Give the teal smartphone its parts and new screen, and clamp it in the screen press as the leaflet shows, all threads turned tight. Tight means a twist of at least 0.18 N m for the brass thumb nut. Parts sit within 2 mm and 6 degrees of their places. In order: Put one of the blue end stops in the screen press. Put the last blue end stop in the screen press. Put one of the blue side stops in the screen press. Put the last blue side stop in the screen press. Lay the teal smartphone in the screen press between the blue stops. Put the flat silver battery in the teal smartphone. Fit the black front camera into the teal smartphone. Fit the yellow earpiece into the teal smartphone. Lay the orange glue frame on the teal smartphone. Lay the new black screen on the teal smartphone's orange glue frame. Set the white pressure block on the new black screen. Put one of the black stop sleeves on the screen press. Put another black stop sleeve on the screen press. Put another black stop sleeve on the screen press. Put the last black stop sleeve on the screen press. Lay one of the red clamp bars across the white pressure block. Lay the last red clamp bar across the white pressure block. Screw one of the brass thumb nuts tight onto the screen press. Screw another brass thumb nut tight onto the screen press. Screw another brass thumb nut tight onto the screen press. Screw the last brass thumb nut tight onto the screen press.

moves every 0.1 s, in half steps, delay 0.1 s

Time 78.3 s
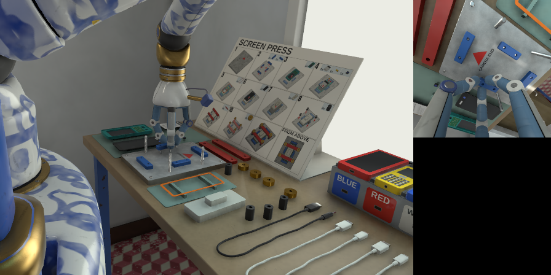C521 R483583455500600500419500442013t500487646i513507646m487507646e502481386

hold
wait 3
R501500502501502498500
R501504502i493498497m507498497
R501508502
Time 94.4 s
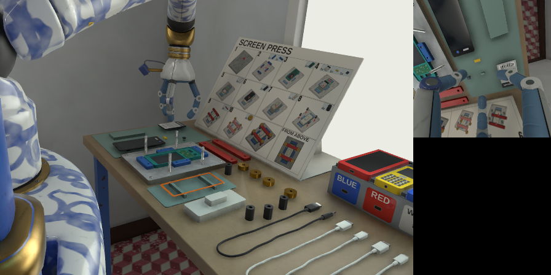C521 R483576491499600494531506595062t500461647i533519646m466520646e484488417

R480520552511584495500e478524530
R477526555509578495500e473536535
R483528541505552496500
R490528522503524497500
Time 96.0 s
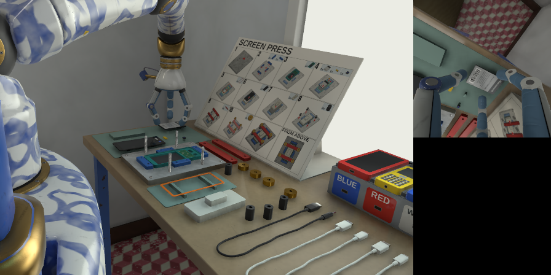C521 R478585504502600501582498558062t500461647i533519646m466520646e476497426

R502516499
hold
R500502500
hold
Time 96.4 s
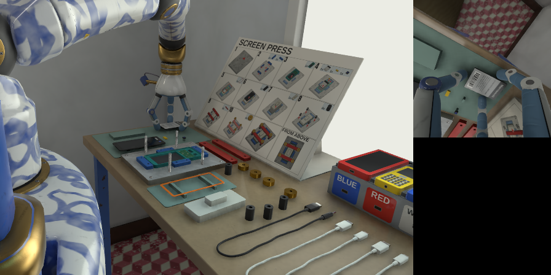C521 R478588504501600501582499558062t500461647i533519646m466520646e476499426

hold
Rt500505500i496498500m504498500
hold
Rt500505500i496498500m504498500
Rt500505500i496498500m503498500
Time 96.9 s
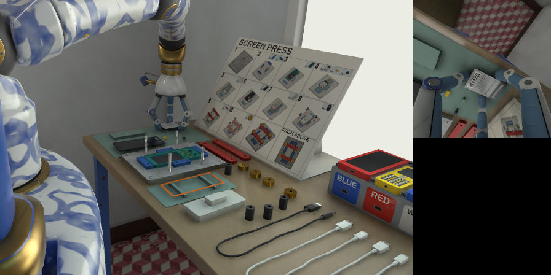C521 R478588504501600501582499558055t500465647i530518646m469518646e476499426

Rt500502500i499500500m504497500
Rt500502499i497498499m503498499
Rt500504498i494496498m505497498
Rt500504499
Rt500504499m506497499
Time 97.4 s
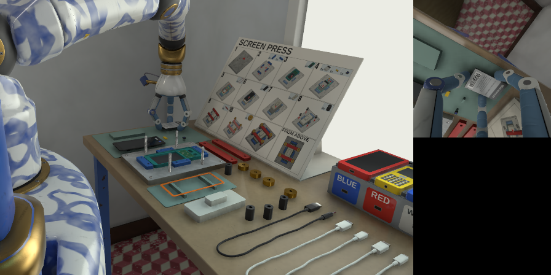C521 R478588504501600501582499558051t500467646i530517646m471517646e476499426

R500498500i494497499
R500494500t500504499
R500492500
R499482498
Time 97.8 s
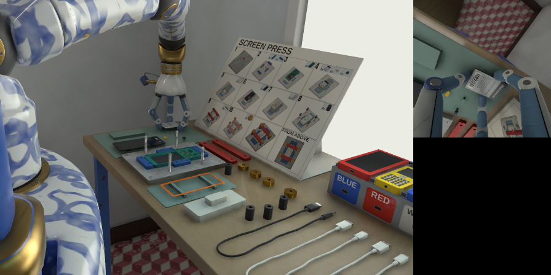C521 R478588504501600501582499558051t500467646i529516646m471517646e476499426

R499464498
R503448489
R504440472
R505448440e537438449
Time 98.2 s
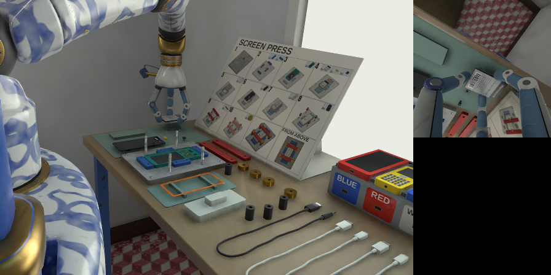C521 R478581504501600501582498558051t500468646i529516646m471517646e477495425

R505468408e552434425
R508484389e551432413
R506492381
R505498379498500501500
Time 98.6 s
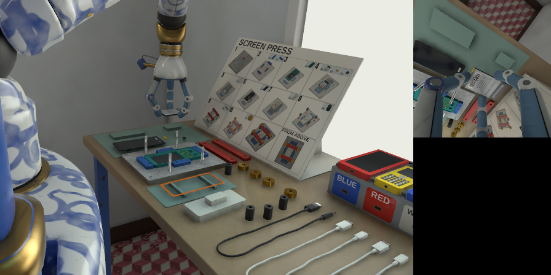C521 R479573486501600502582498558051t500468646i529516646m471517646e486480410

R507500379
R507500379i493498498m506498498
R507500381
R506512396
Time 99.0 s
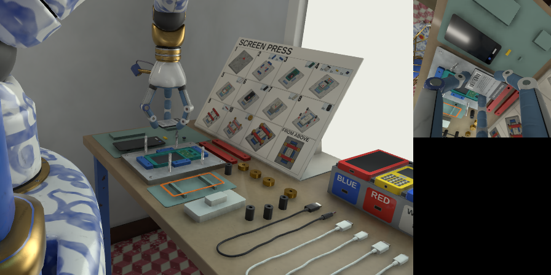C521 R480573460501600502582498558051t500468646i529517646m471517646e490466391

R503532422
R502542453
R500542479
R500530494
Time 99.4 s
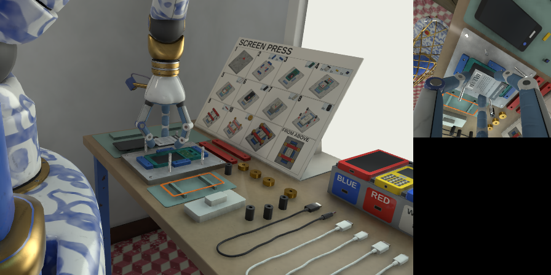C521 R481578443501600501582499558050t500468646i529517646m471517646e491462381

hold
hold
hold
hold
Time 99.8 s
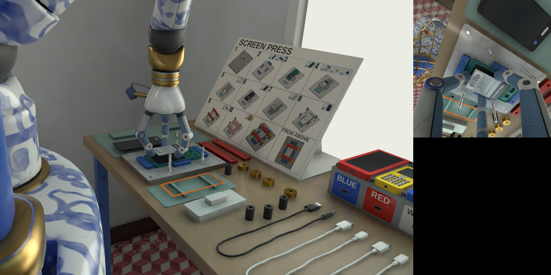C521 R481582442500600501582499558050t500468646i529517646m471517646e492464382

hold
Rm507499498
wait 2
R498504501
R498508499502500499500
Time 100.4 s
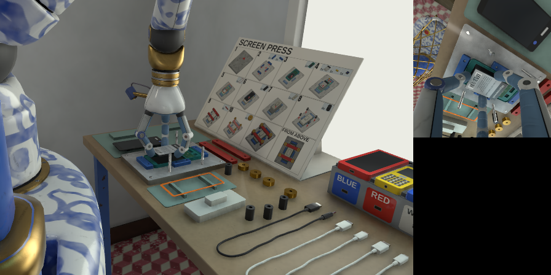C521 R481582442500600501582499558051t500468646i529517646m471518646e492464382

R498506499
hold
hold
R500500500
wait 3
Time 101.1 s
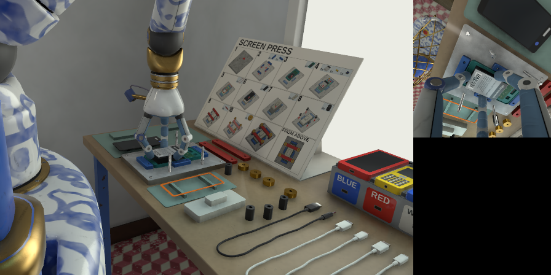C521 R481583442500600502582499558051t500468646i529517646m471518646e492464383

Rt500502500
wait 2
R500498500
R499498498501502502500
hold
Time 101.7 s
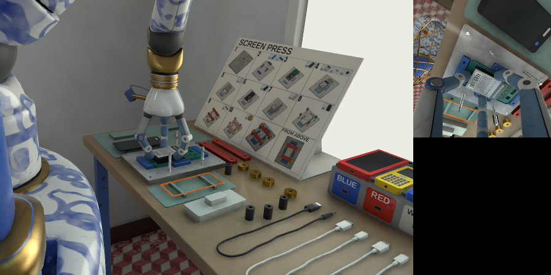C521 R481583442500600502582499558051t500468647i529517646m471518646e492464383

R500502500
hold
hold
hold
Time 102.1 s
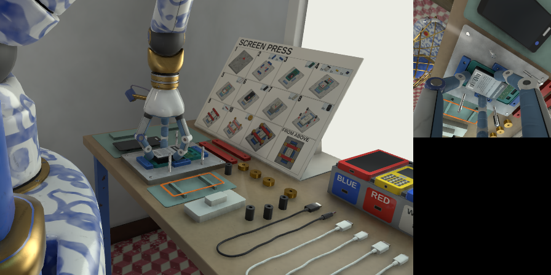C521 R481583442500600502582499557051t500468647i529517646m471518646e492464383

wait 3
Rt500496500i496499499m504498499
hold
Rt500496500
Rt500496500m504500499
Rt500496500
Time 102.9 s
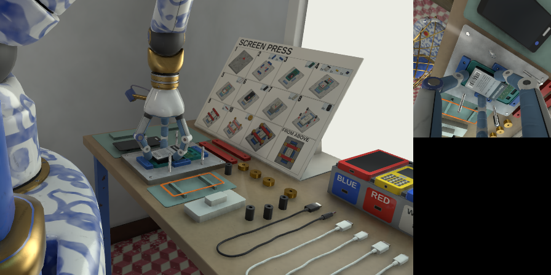C521 R481583442500600502582499557054t500463647i529517646m471517646e492464383

Rt500496500i496499499
hold
hold
hold
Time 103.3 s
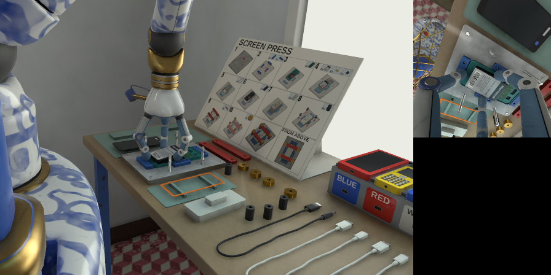C521 R481583442500600502582499557057t500459647i529516646m471517646e492464383

Ri502501500m498501500
hold
Rm498501500
Ri502501500m498501500
Rt500499500i502502500m497502500
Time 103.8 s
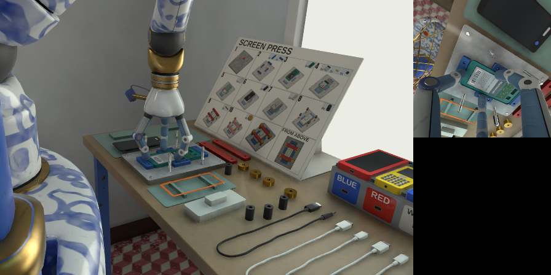C521 R481583442500600502582499557059t500459647i531517646m469518646e492464383

Rt500498500i502502500
Ri502502500
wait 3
R500488500
R500474500
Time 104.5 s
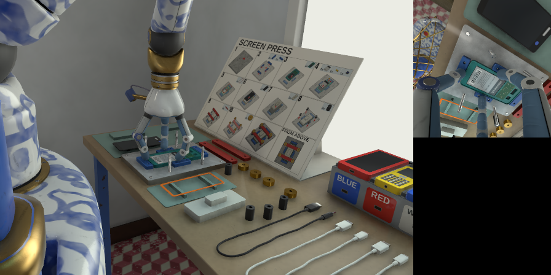C521 R481583442500600502582499557065t500457647i534520646m466520646e492464383

R500460500
R500454500
R500462500
R502476499
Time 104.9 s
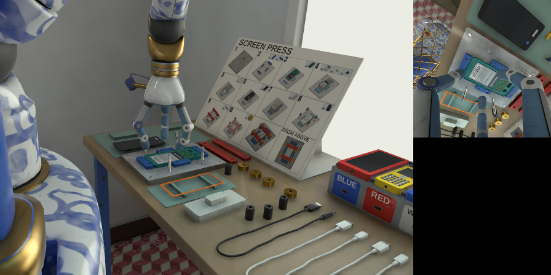C521 R481576442500600502582499557065t500457647i534520646m466520646e490461379

R500488500
R500496500
hold
hold
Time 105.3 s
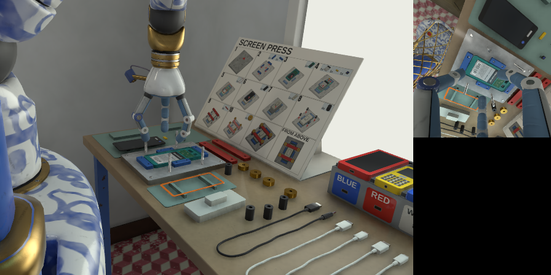C521 R481572442500600502582499557065t500457647i534520646m466520646e489459377

Rt500498501i502501501m498501501
Rt500489503i511506503m489506504
Rt500477503i524514503m480511503
Rt500470500i527516500m470517500
Rt500474497i525514497m473515497
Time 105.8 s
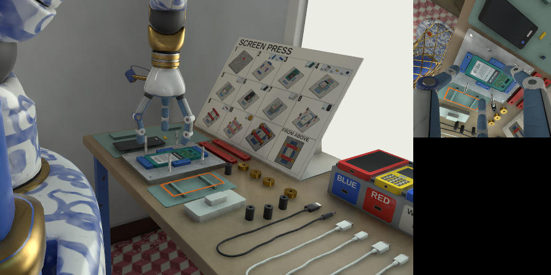C521 R481573442500600502582499557101t500440650i550529650m451528650e489459377

Ri516509497
Rt500493498
Ri503502499
hold
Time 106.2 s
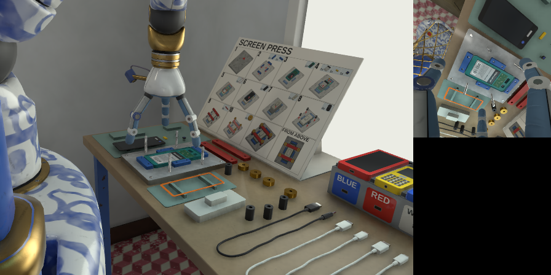C521 R481573442500600502582499557142t500419647i571541647m429541647e489459377

Rm501500500
R501500502t500511500i495497500m505497500
R501500504t500513500i490494500m510494500
R502500508t500511500i490494500m510495500
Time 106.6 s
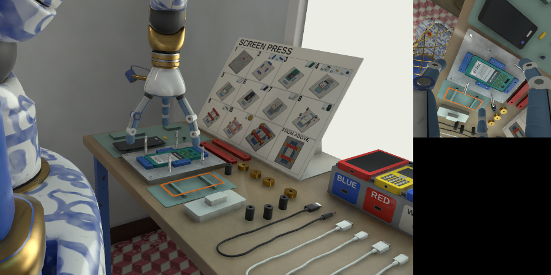C521 R481573442500600502582499557138t500425647i567539647m433539647e489459377

R501502510t500507499i491495499m509495499
R503504516t500505500i491495500m509495500
R504504520t500505500i491494500m509494500
R507504523t500505500i490494500m510494500
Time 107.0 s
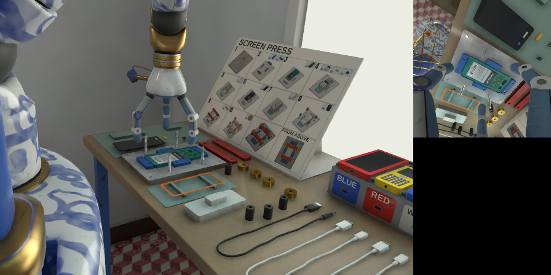C521 R481573445500600502582499557112t500435647i555532647m445532647e490460379

R506504527t500507500i490494500m510494500
R506506534t500508500i490495500m510495500
R508506533t500508500i490494498m510494498
R508506533t500508500i490494494m510494494
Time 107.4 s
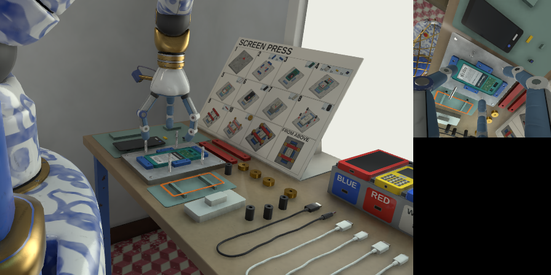C521 R483574452500600502582499557088t500444647i543525647m457525647e492464383

R508506533t500508500i490494490m510494490
R508508533499498498500t500508500i489494488m511494488
R508506533t500511495i490494492m510494492
R508506533t500512490i490494496m510494496
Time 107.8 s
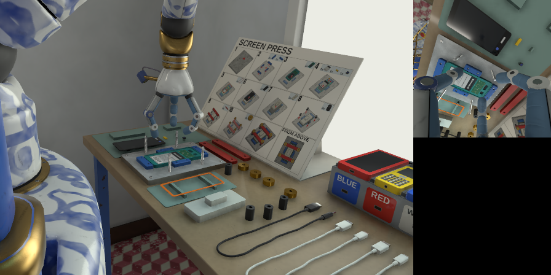C521 R485576459500600501582499558059t500454646i529517635m471516635e493468389

R508506533t500511488i491495499m509495499
R508506533t500511491i490494499m510494499
R509506535t500509495i495497499m505497499
R506506534t500507498i495497499m505497499
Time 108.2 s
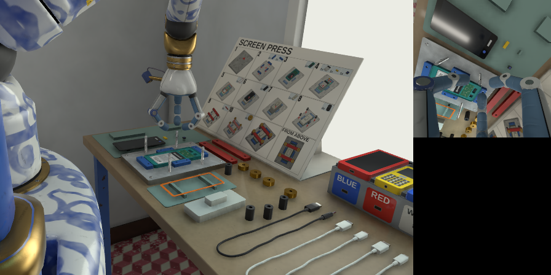C521 R487577466501600501582499558031t500470634i518510633m482510633e493473394

R506506534t500505500i497498500m503498500
R508506533t500505500
R508506533500498500500t500507500
R507508531t500506500i499500500m501500500
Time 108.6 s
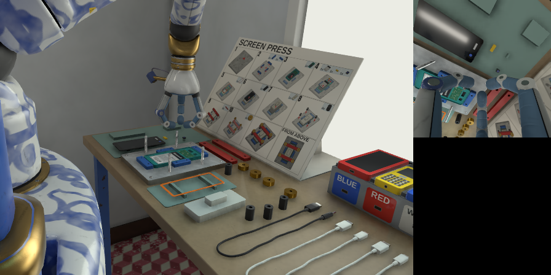C521 R488579473501600501582499558021t500477633i514508633m486508633e493478399

R507508529t500505500
R506508525t500500499i498499499m502499499
R505510522t500502499i496498498m504498498
R503514516t500501500i499499500m501499500
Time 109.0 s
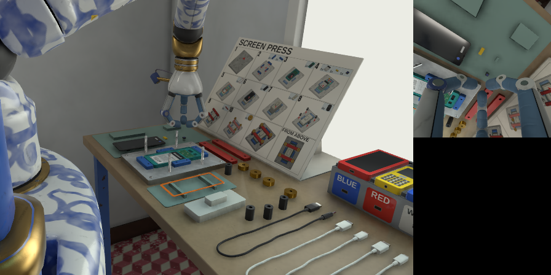C521 R490581479501600501581499558016t500482632i513507632m487507632e492483404

R504516511t500503499i498499498m502499498
R502516508t500501501i502501501m498501501
R502516506
R499514502t500500501
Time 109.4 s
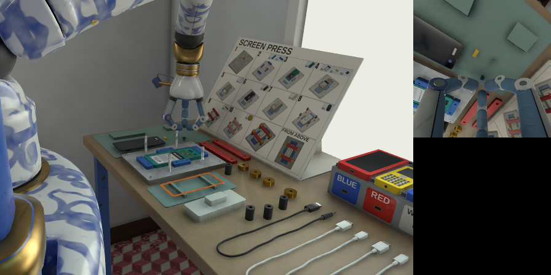C521 R490584482501600501581499558013t500484632i512507631m488507631e492486407

R498510501
R500508500
hold
R500502500
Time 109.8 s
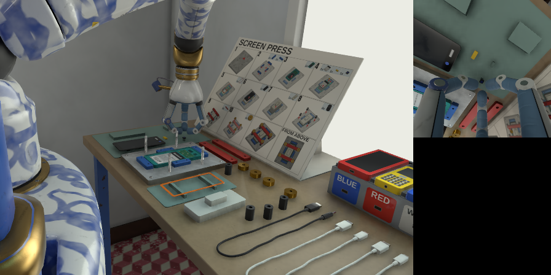C521 R490587482501600501581499559015t500484633i513508632m487507632e492488408

hold
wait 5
R500508500
R500514500
R500516500
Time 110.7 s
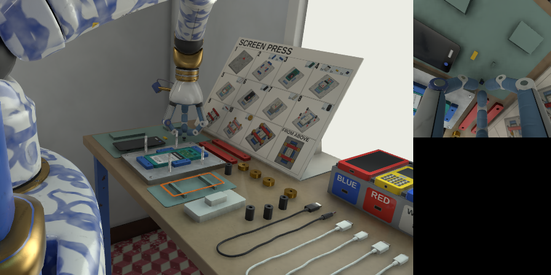C521 R490588482501600501581499559015t500484633i513508632m487507632e492488408

R499512498
hold
R500502500
hold
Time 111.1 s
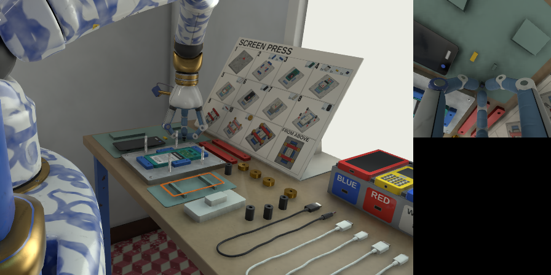C521 R490590482501600501581499559015t500484633i513508632m487507632e493489408

hold
Rt500503500i498499500m502499500
Rt500505500i496498500m504498500
Rt500505500
Rt500505500i496498500m504498500
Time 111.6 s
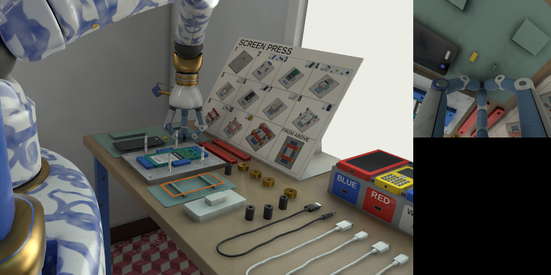C521 R490590482501600501581499559009t500488633i511506632m489506632e493490409

Rt500505500i496497500m504498500
Rt500505500i496497500m504497500
Rt500501499i498499498m502499498
R500500500t500502497i496498496m504497496
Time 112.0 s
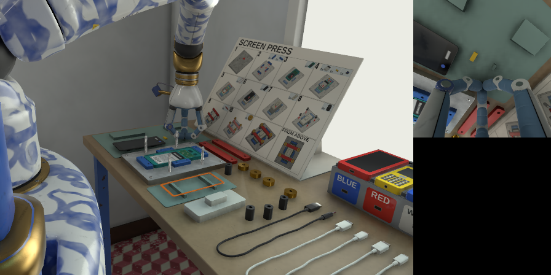C521 R490590482501600501581499559003t500492634i509505634m491505634e493489409

hold
R500494500m504498497
R500488500
R500476500
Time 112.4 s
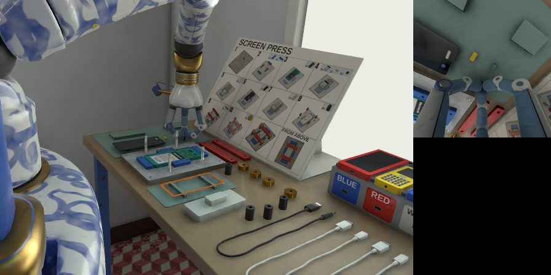C521 R490589482501600501581499559004t500491633i509505633m491505633e493489408

R501464498
R504452486
R508448470
R516462443
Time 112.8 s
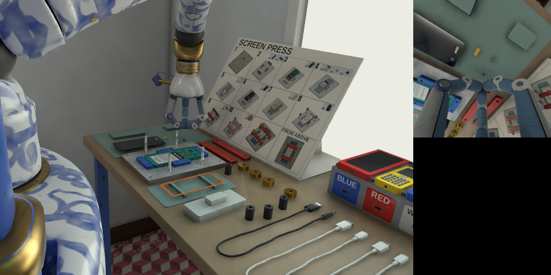C521 R491581480501600501581498558004t500491633i509505633m491505633e493485406

R525484417
R529502403
R527512404499502502500
R521524418
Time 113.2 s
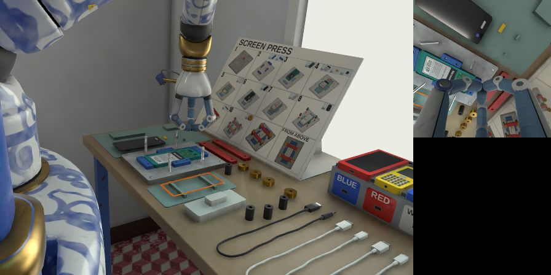C521 R496578462501600502581498558004t500491633i509505633m491505633e496475392

R517532438
R510532465
R504528486
R501516498
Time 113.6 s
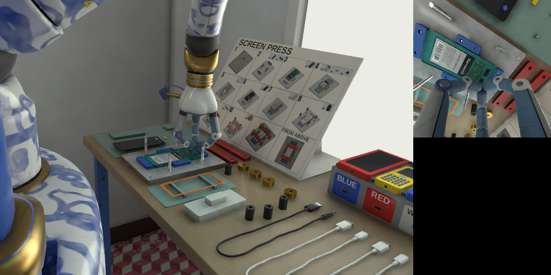C521 R499585451500600501582500558004t500491633i509505633m491505633e499474383

hold
R498500501m505499497
hold
hold
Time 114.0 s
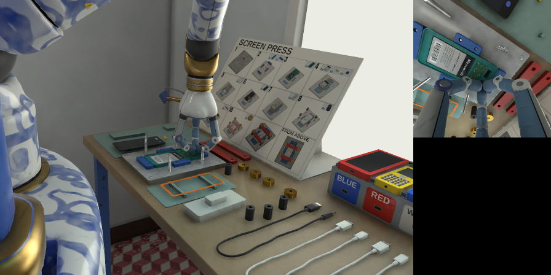C521 R499586451500600501582500558004t500491633i509505633m491505633e500475384

hold
hold
hold
R500502500
hold
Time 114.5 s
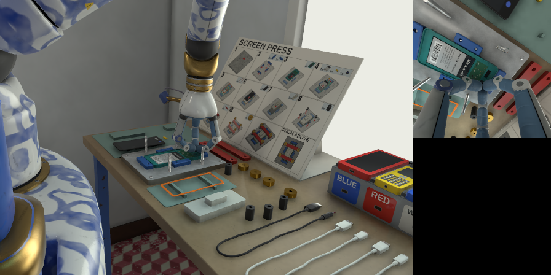C521 R499586451500600501582500558004t500491633i509505633m492506633e500475384

R500506500
R499510498
R499508498
hold
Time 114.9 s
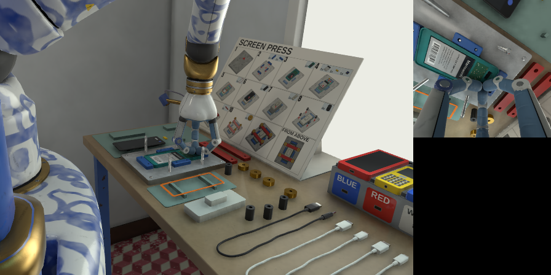C521 R499588451500600501582500558004t500491633i509505633m492506633e500476384

R500500500
Rt500502499i495498497m504497496
Rt500501499i496499497m503498497
Rt500501500i499500499m501499499
Rt500500499i501500500m500501501
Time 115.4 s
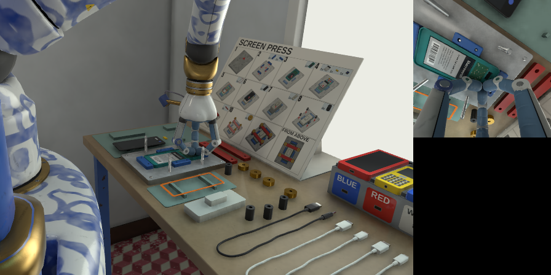C521 R499588451500600501582500558004t500491633i509505633m492505632e500476385

Rt500499499i502500500m499501500
Rt500498499i503501500m498502500
Rt500495500i503502500m496502500
Rm497501500
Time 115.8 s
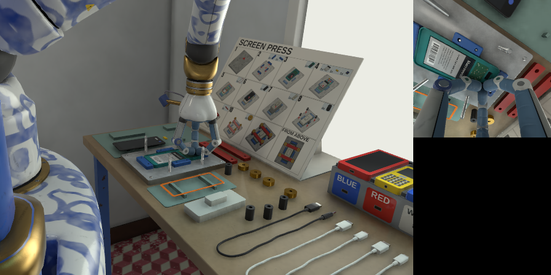C521 R499588451500600501582500558006t500490632i510506633m491506633e500476385

hold
R500498500
R500490500
R500480500
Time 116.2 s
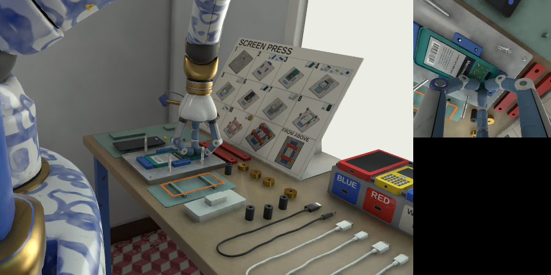C521 R499588451500600501582500558012t500486632i512507633m488507633e500476384

R500478500
R500482500
R501490502
hold
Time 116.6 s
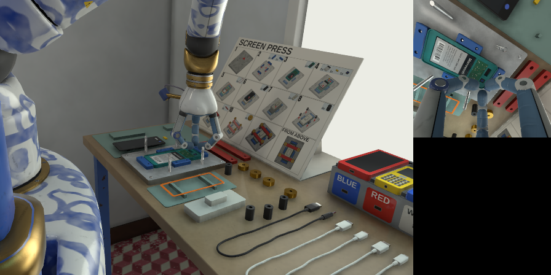C521 R499584451500600501582500558013t500486632i512507633m488507633e499474383

hold
hold
R497482503t500498500i502501500m497501500
R493464511499494498500
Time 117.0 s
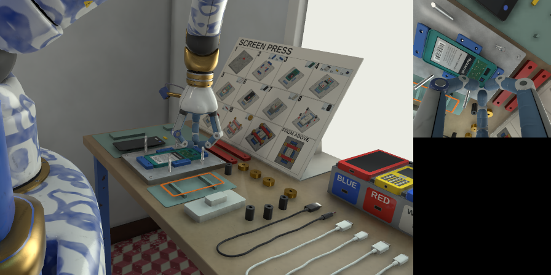C521 R499583451500600501582500558013t500486632i512507633m488507633e499474383

R478466532499466498500m498501500
R464478555500436500500
R462490562500420500500
R464494555500416500500
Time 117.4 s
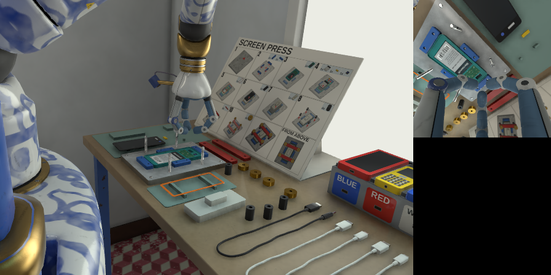C521 R493577459500600501559499581017t500484632i514508633m486508633e498474386

R465496550500414500500
R465498550500414500500
R466498552500414500500
R468500552499414498500
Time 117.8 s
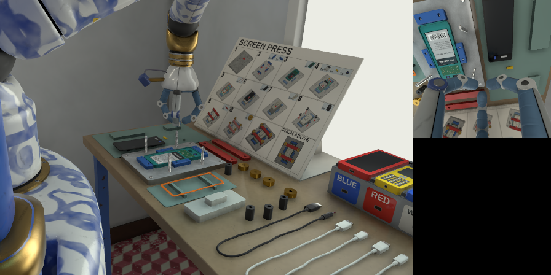C521 R486576470500600500499500600017t500484632i514508633m486508633e498481395

R466510552499420498500
R467524550500430500500
R474540537502458499500
R484552522502486499500
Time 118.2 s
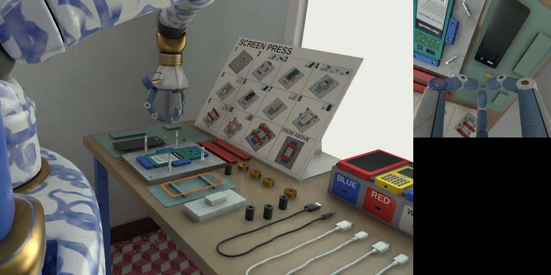C521 R479580481501600499447501585017t500484632i514508633m486508633e496490405

R492546509
R497536503
R500518500
hold
